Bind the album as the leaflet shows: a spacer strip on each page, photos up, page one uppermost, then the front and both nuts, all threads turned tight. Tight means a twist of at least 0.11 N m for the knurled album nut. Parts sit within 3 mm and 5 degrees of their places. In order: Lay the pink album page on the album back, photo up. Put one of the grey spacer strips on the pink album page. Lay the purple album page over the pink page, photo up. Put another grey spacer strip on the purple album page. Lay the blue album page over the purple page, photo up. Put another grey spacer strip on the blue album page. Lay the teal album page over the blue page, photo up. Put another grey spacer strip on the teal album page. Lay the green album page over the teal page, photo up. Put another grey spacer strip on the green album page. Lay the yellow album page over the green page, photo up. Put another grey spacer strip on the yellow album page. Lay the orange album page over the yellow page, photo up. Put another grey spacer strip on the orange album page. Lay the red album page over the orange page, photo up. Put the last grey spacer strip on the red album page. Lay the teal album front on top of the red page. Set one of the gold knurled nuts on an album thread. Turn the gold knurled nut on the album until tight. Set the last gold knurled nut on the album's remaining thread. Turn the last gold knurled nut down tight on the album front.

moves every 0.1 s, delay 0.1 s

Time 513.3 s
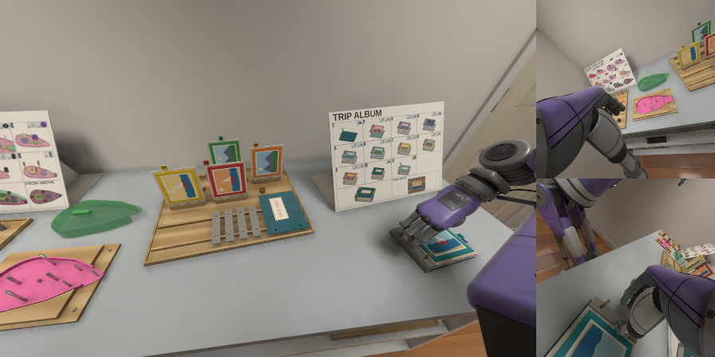C539 R590599315496600505406498466028t515525624i521568625m504568626r487569621e619514262 L393522223500600500549500413096t515512623i521394624m504394625r487393622e414513139 E471539

R485469509500505500500
R469469519499512500500
R456476527499517501500
R447481532499520501500
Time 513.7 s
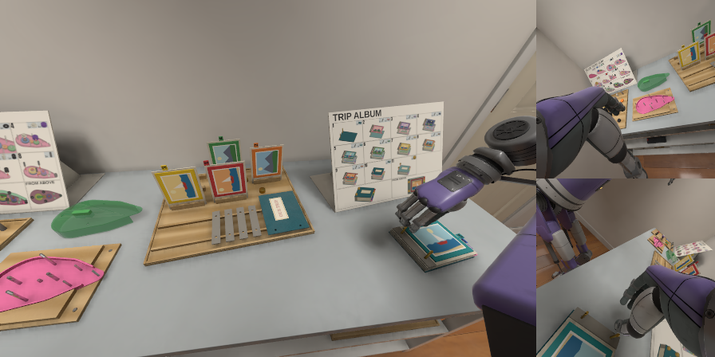C539 R584587319496600505403498474026t515526624i521567625m504568625r487568621e618512260 L393522223500600500549500413096t515512623i521394624m504394625r487393622e414513139 E471539

R444485533500521501500
R444486533500521501500
R444486534500521501500
R444486534500521501500
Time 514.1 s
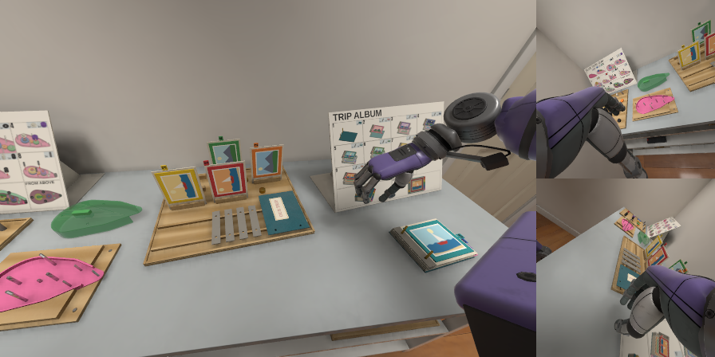C539 R560579333498600504400497505026t515526624i521567625m504568625r487568621e616514269 L393522223500600500549500413096t515512623i521394624m504394625r487393622e414513139 E471539

R443486533500521501500
R443486533500521501500
R444486534500521501500
R446486536501522501500e458573553
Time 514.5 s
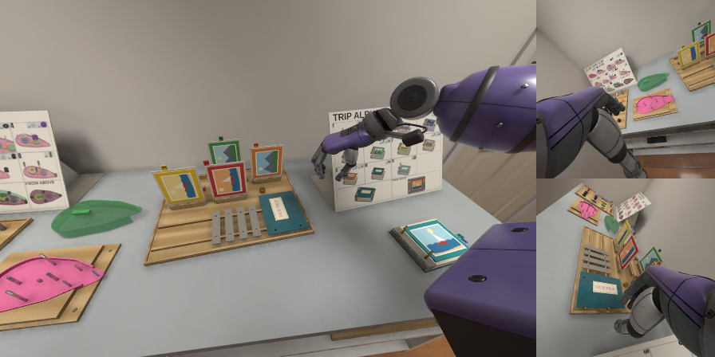C539 R536573347499600503406498535026t515526624i521567625m504568625r487568621e611525287 L393522223500600500549500413096t515512623i521394624m504394625r487393622e414513139 E471539

R445485536501523501500e444557552
R442484535501522500500e435535549
R442485534500522500500
R443485534500522500500
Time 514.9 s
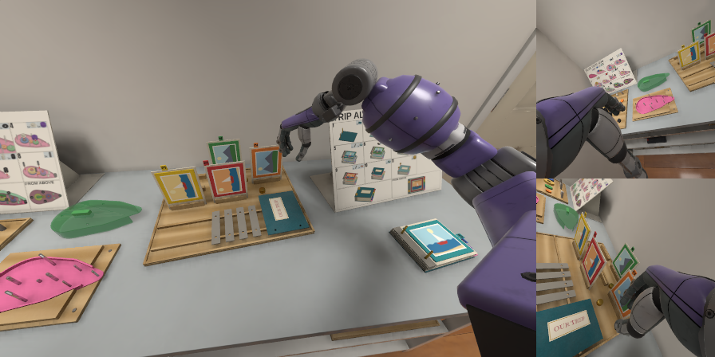C539 R512567362498600503423497564026t515526624i521567625m504568625r487568621e588550309 L393522223499600500549500413096t515512623i521394624m504394625r487393622e414513139 E471539

R443486534501521500500
R443486534501521499500
R443486534501521499500
R442486534501521500500
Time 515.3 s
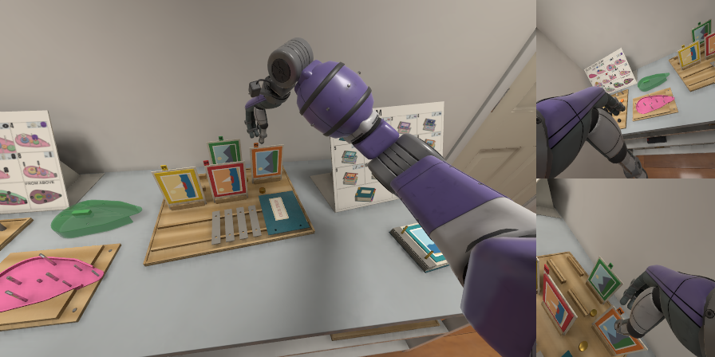C539 R488560377499600502447498585026t515526624i521567625m504568625r487568621e558549322 L393522223499600500549500413096t515512623i521394624m504394625r487393622e414513139 E471539

R448493531501520500500
R454500527501517500500
R471511517501511499500
R487519508502505499500
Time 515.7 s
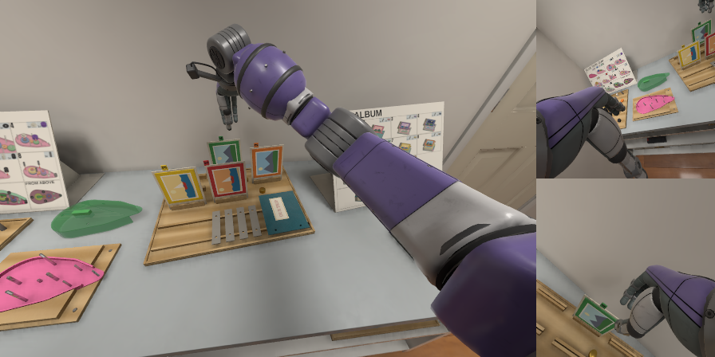C539 R465557390499600501474499596026t515526624i521567625m504568625r487568621e527538322 L393522223500600500549500413096t515512623i521394624m504394625r487393622e414513139 E471539

R498516503
hold
hold
hold
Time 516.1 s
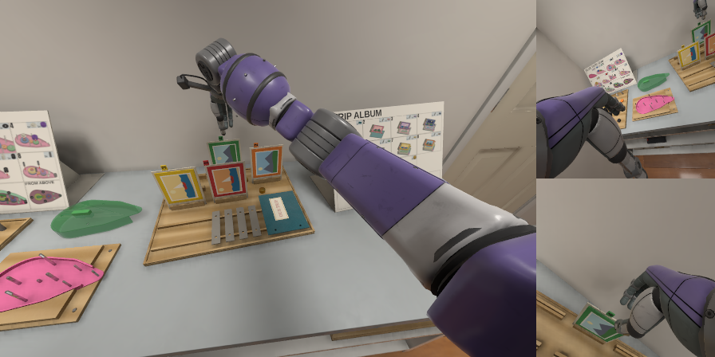C539 R462562392499600502478497598026t515526624i521567625m504568625r487568621e523539321 L393522223500600500549500413096t515512623i521394624m504394625r487393622e414513139 E471539

R500511501
R500521501
R500527500499501500500e504512500
R500527500e505512499
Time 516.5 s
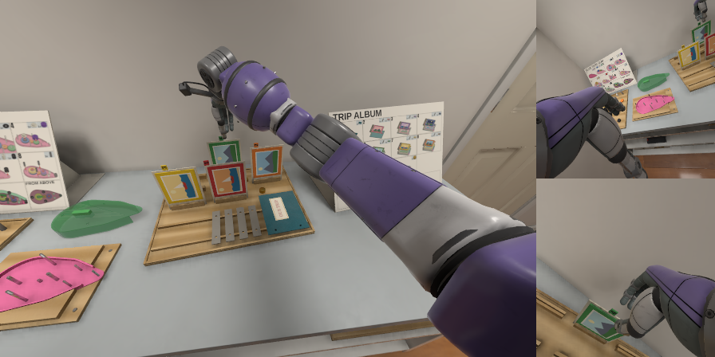C539 R462567392500600503478497597026t515526624i521567625m504568625r487568621e523542321 L393522223500600500549500413096t515512623i521394624m504394625r487393622e414513139 E471539

R500524500500500500500e504512499
R500519500t500503500i500498500m500498500r500498500
R501511500t500505500i500496500m500496500r500496500
Ri500496500r500496500
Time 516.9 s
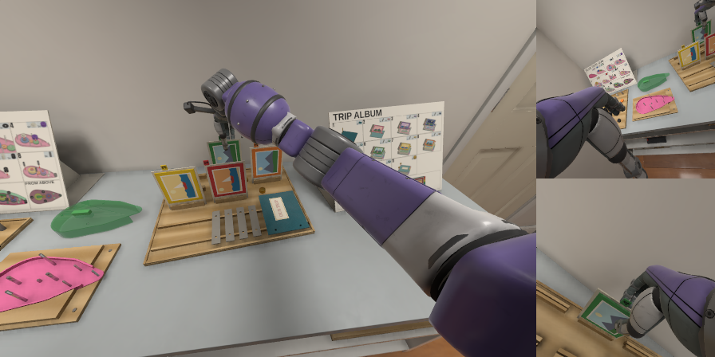C539 R462577392500600502478498598025t515527624i521567625m504567625r487567621e525546321 L393522223500600500549500413096t515512623i521394624m504394625r487393622e414513139 E471539

Rt500504500i500496500m500496500r500496500
Rt500504500i500496500m500496500r500496500
Rt500504500i500496500m500496500r500496500
Rt500504500i500496500m500496500r500496500
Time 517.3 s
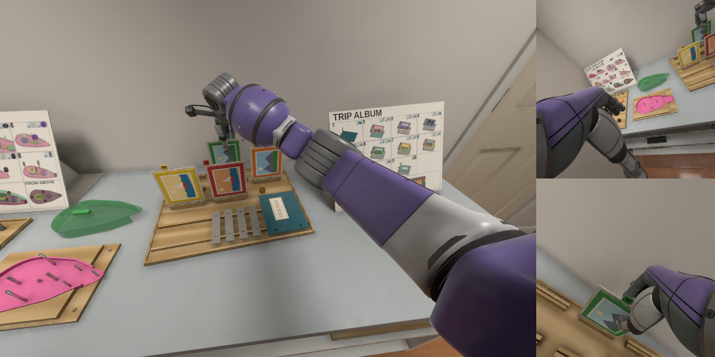C539 R462578392500600502478498598014t515532624i521561625m504562625r487562621e525547321 L393522223500600500549500413096t515512623i521394624m504394625r487393622e414513139 E471539

Rt500504500i500496500m500496500r500496500
Rt500504500i500495500m500496500r500496500
Rt500504500i500495500m500496500r500496500
Rt500504500i500495500m500495500r500495500
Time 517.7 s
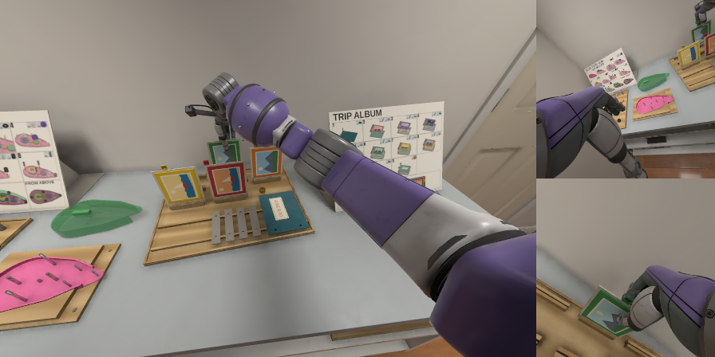C539 R462578392500600502478498598005t515537624i521557625m504557625r487557621e525547321 L393522223500600500549500413096t515512623i521394624m504394625r487393622e414513139 E471539

Rt500501500i500499500m501500500r500494500
Rt501508497i499496498m500499499r501499500
Rt502515494i499493496m500498498r501497499
Rt502518493i499490496m500496498r501496498
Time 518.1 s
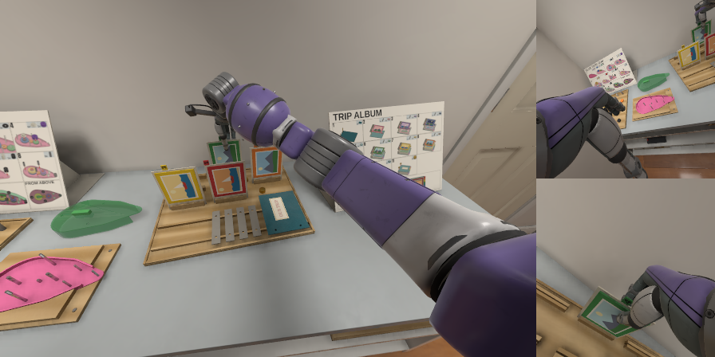C539 R462578392500600502478498598002t515538625i521555626m504556625r487554622e525547321 L393522223500600500549500413096t515512623i521394624m504394625r487393622e414513139 E471539

Rr500496498
Rm500495498
hold
Rm500496498
R500498500
R500489500
R500477499
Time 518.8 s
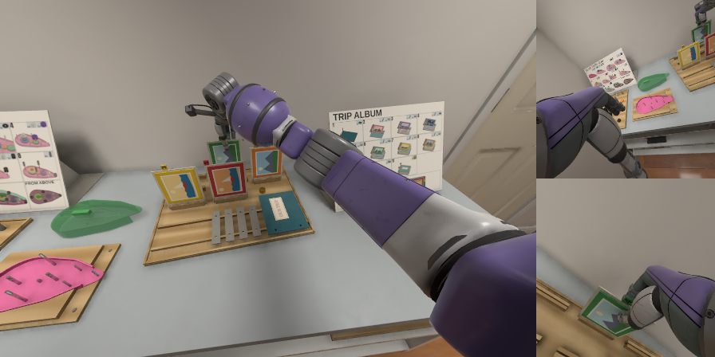C539 R462578392500600502478498598000t515539624i521554625m504555625r487555622e525547321 L393522223500600500549500413096t515512623i521394624m504394625r487393622e414513139 E471539

R501464496498502501500
R502458494496504502500
R502447492494506504500
R504440488492508505500
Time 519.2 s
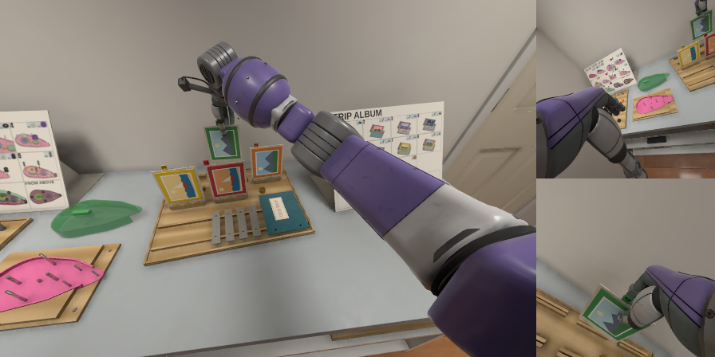C539 R463561390497600498482501598000t515539624i521555626m504554624r487553621e524540321 L393522223500600500549500413096t515512623i521394624m504394625r487393622e414513139 E471539

R512439483491510506500
R522445479490511507500
R537465475488511508500e530493506
R551483471487512509500e548509510
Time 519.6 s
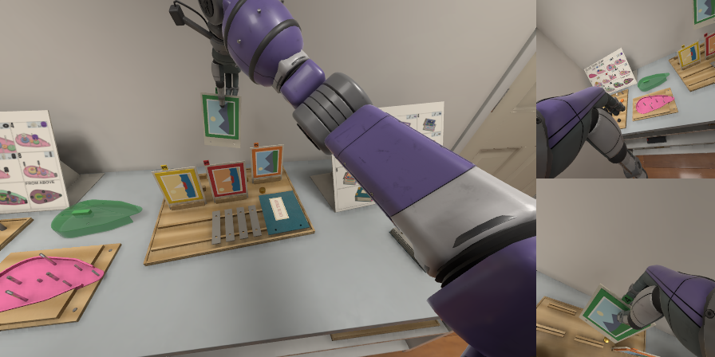C539 R469537382486598486496514599000t515540624i521555626m504554624r487553621e523527322 L393522223500600500549500413096t515512623i521394624m504394625r487393622e414513139 E471539

R559503471488512508500e562520508
R559514472489511507500e569518502
R560518471489510507500e578510494
R559519471488510507500e578504485
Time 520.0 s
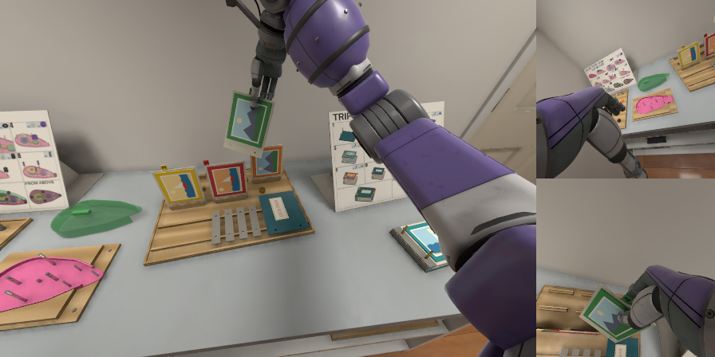C539 R493538369470592475510529595000t515540624i521555626m504554624r487553621e549533324 L393522223500600500549500413096t515512623i521394624m504394625r487393622e414514139 E471539

R560520472488510507500t500516494i500489496m500497499e579498475
R560521472488510507500e575497467
R560521473488510507500e567500461
R561521474487510508500
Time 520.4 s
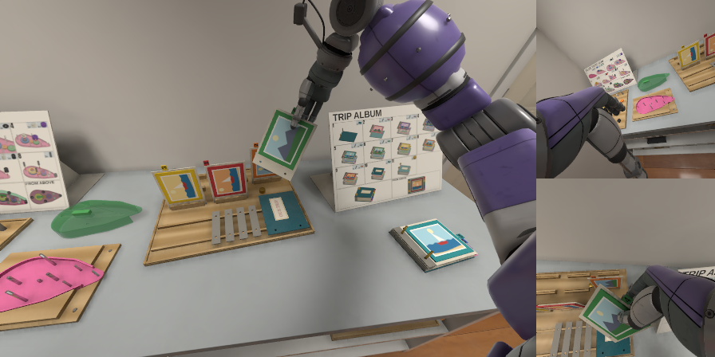C539 R517546357456583467520545587000t515539624i522555626m504554625r487553621e582534315 L393522223500600500549500413096t515512623i521394624m504394625r487393622e414514139 E471539

R563521475487511508500
R561520476488511507500
R562521477489511507500
R561520478489511508500e532479443
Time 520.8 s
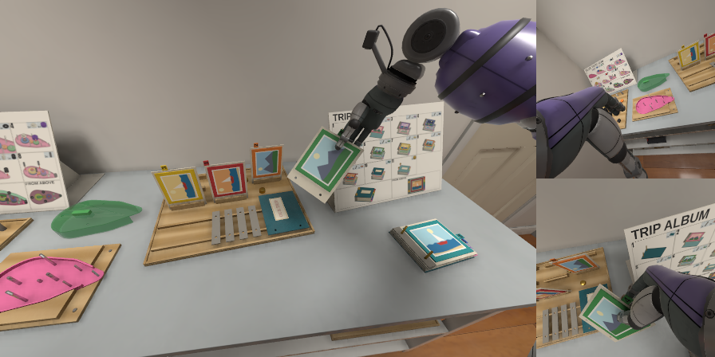C539 R544554346441571461527563573000t515539624i522555626m504554625r487553621e607531293 L393522223500600500549500413096t515512623i521394624m504394625r487393622e414514139 E471539

R561520479489511508500 Le503497499
R562520481488512508500
R562520481488511507500
R561521481489511507500
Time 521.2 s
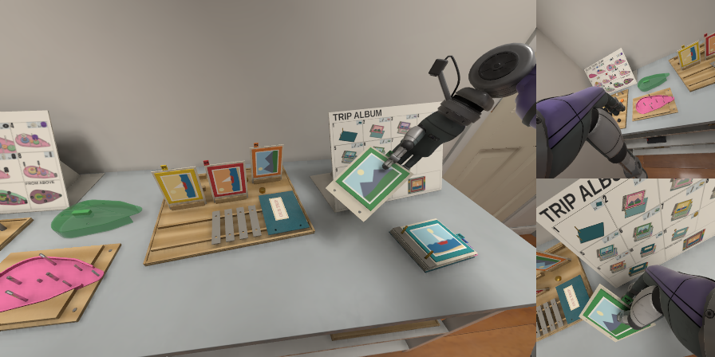C539 R570562337426556462530577556000t515539624i522555626m504554625r487553621e618522270 L393522223500600500549500413096t515512623i521394624m504394625r487393622e415513138 E471539

R560521480489511507500
R562521480488511508500
R562521480488512508500e502507496
R559521481489511507500
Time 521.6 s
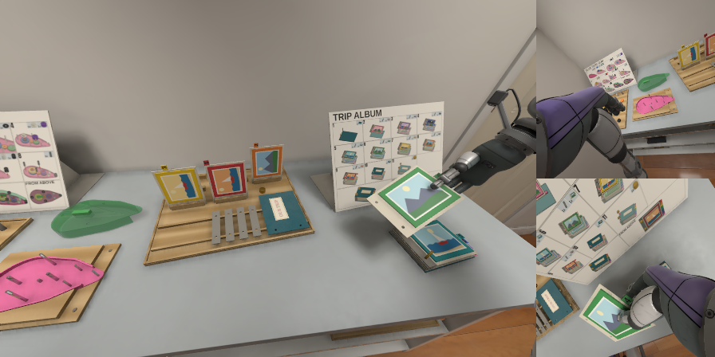C539 R596571329414540468527589536000t515539624i522555626m504554625r487553621e620520261 L393522223500600500549500413096t515512623i521394624m504394625r487393622e415513138 E471539

R552525482490509506500
R542529485492508505500
R525528492495505502500
R511524497
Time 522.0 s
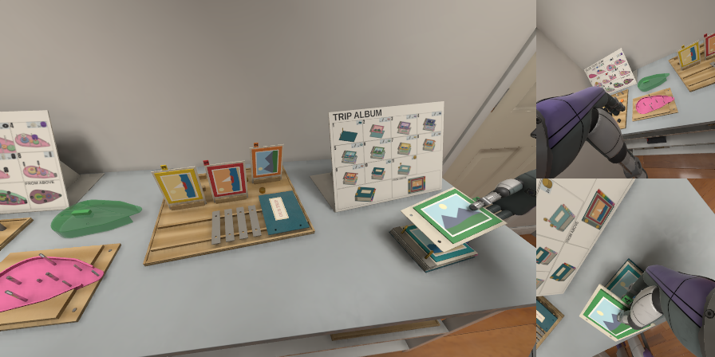C539 R617581322407527476523595521000t515539624i522555626m504554625r487553621e620525265 L393522223500600500549500413096t515512623i521394624m504394625r487393622e415513138 E471539

R502515500
hold
R500500500500500500500
hold
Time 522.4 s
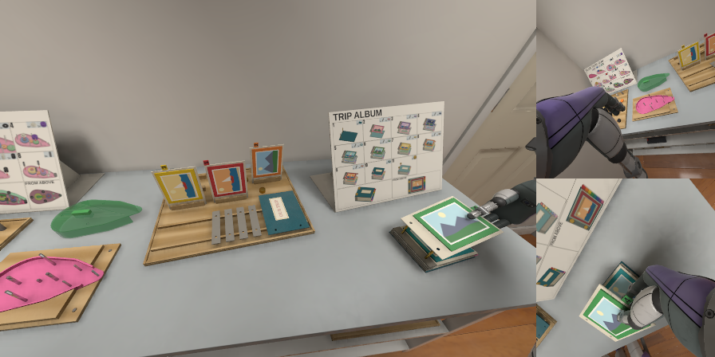C539 R618586322407528476523595520000t515539624i522555626m504554625r487553621e619527268 L393522223500600500549500413096t515512623i521394624m504394625r487393622e415513138 E471539

hold
R499502500499501499500
R500503500498503498500
R501503500497503497500
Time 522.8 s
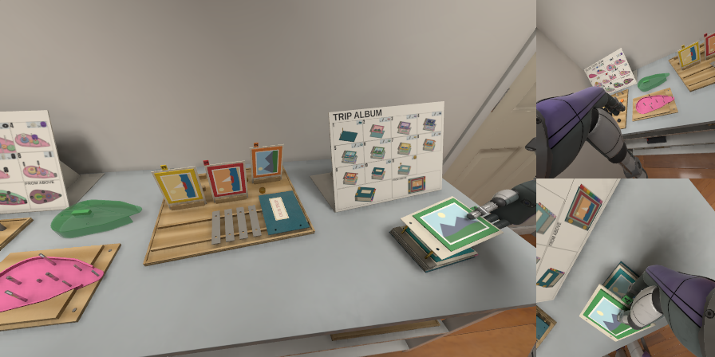C539 R618587321407528477524595518000t515539624i522555626m504554625r487553621e619527268 L393522223500600500549500413096t515512623i521394624m504394625r487393622e415513138 E471539

R500503500497503498500
R500504500498502499500
R500504500
R500504500
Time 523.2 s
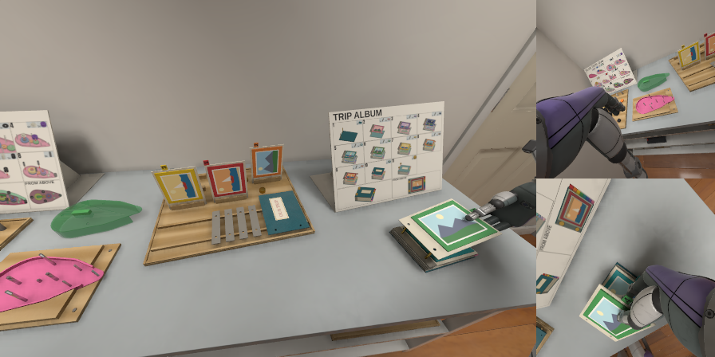C539 R619589322407530479527595514000t515539624i522555626m504554625r487553621e619527267 L393522223500600500549500413096t515512623i521394624m504394625r487393622e415513138 E471539

R500504500
R500504500t499516494i498489495m501498499
R500504500
R500505500
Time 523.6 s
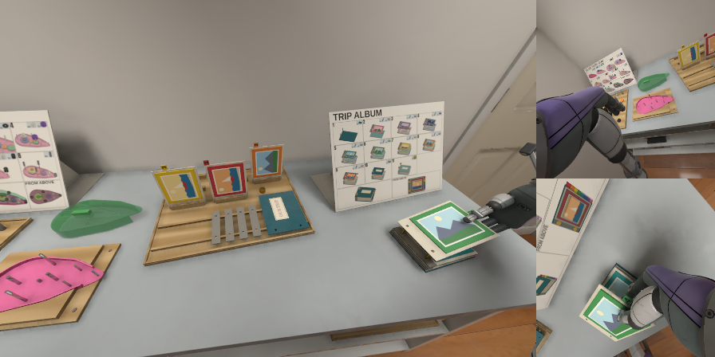C539 R619590322407530479527595514000t515539624i521554625m504554625r487553621e619527268 L393522223500600500549500413096t515512623i521394624m504394625r487393622e415513138 E471539

R499505500
R499503500
hold
hold
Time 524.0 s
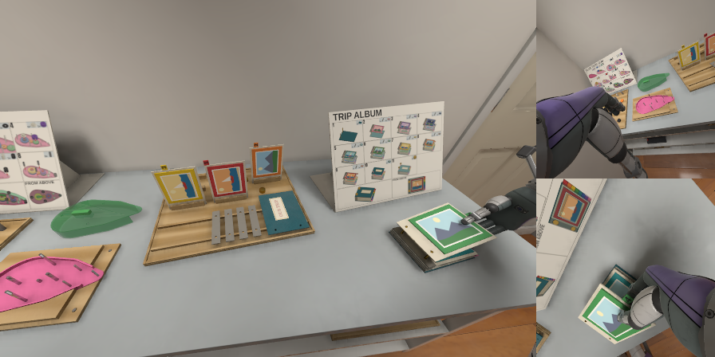C539 R618592322407530479527595514000t515539624i521555625m504554625r487553621e619528268 L393522223500600500549500413096t515512623i521394624m504394625r487393622e415513138 E471539

R499500500496500497500t500508497i500494498m500499500r500499500
R499500501493500494500t500499500i500499500m500499500r500499500
R498500501496500492500i500501500m500501500r500501500
R497500500501500490500t500499500i500502500m500502500r500502500
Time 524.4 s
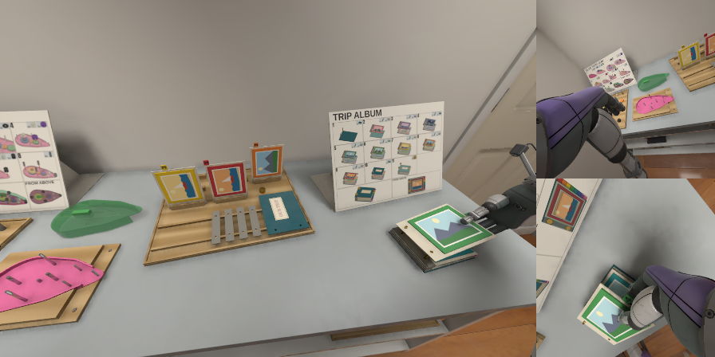C539 R618592322409534477533594509002t515538624i521555626m504555625r487553621e619527269 L393522223500600500549500413096t515512623i521394624m504394625r487393622e415513138 E471539

R498499498503500486500t500499500i500502500m500503500r500503500
R498500498504500483500t500498500i500503500m500503500r500503500
R497503500505500481500t500492500i500508500m500508500r500509500
R497506500505500480500t500487500i500513500m500513500r501511500
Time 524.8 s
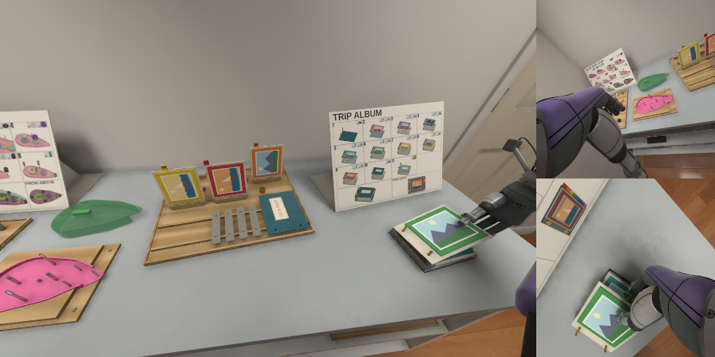C539 R618593321419554479553584513007t515536624i521559626m504558625r487557621e620521262 L393522223500600500549500413096t515512623i521394624m504394625r487393622e415513138 E471539

R498506500505500480500t500485500i500514500m500515500r500515500e499484484
R499505500505500479500t500489500r500511500
R503507501505500480500r500508500
R507510502505500481500
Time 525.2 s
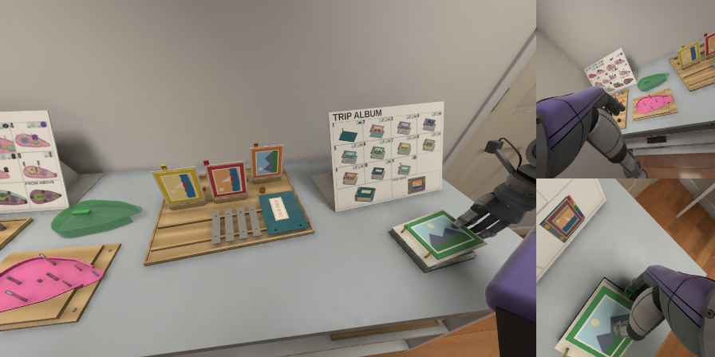C539 R618597322439578484576563519038t515521624i521574626m504574625r487573621e619513256 L393522223500600500549500413096t515512623i521394624m504394625r487393622e415513138 E471539

R512510503505500482500
R514506503505500482500
R514502503504500483500
R513498503504500484500
